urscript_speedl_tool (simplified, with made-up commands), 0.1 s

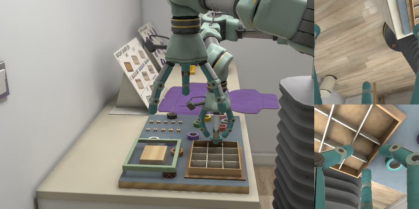R 168 498 1154, -1 100 2, 14 -1 99, 46, tips 0 -32 147, 26 15 147, -26 15 147. L 55 269 813, 0 100 0, 4 0 100, 142, tips 0 82 147, 71 -41 147, -71 -41 147. Base. Camera 578, -1 32 95, 100 4 0

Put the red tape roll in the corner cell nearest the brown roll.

right: speedl(in_tool([-0.031, 0.228, 0.009, 0.03, -0.03, 0.00]), a=5)
right: rq_move(161)
right: set_thumb([0.000, 0.000, 0.000])
right: set_index([0.000, 0.000, 0.000])
right: set_middle([0.000, 0.000, 0.000])
left: speedl(in_tool([-0.001, 0.006, -0.002, 0.00, 0.00, 0.00]), a=5)
left: rq_move(0)
left: set_thumb([0.000, 0.000, 0.000])
left: set_index([0.000, 0.000, 0.000])
left: set_middle([0.000, 0.000, 0.000])
set_base([0.000, 0.000, 0.00])
